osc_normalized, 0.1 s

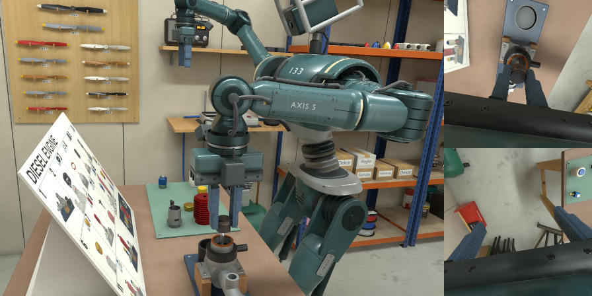R 387 -278 368, 0 0 -100, 0 100 0, 110. L 461 485 136, -1 0 -100, -100 1 1, 23. Base. Camera 630 991 403, -29 -92 -26, -96 29 5

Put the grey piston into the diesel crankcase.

[0.000, 0.000, 0.000, 0.000, 0.000, 0.000, -1.00, 0.003, 0.001, -0.007, 0.000, 0.000, 0.000, 1.00, 0.000, 0.000, 0.000]
